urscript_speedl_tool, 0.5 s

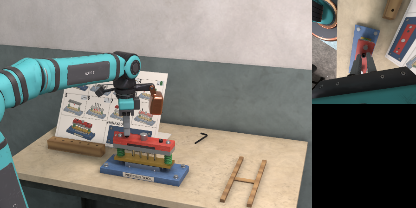R -106 631 1455, 0 100 -1, -10 1 100, 16. Camera 776, 0 35 94, 100 1 0

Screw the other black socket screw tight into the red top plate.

speedl(in_tool([0.000, 0.000, 0.002, 0.00, -0.01, -2.05]), a=5)
rq_move(219)
